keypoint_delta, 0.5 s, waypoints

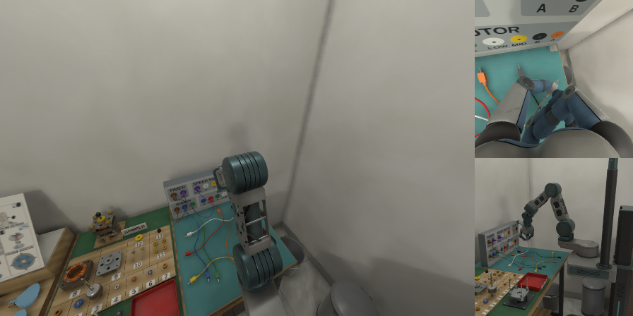R 33 649 650, 27 86 44, 85 0 -52, 7, tips 0 -18 158, -23 0 94, 0 8 157, 17 0 122. Base. Camera 761, 0 51 86, 100 0 0

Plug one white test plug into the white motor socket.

R493501494433497506427498535t500510495i499500505m500486491r507500486 B500500500
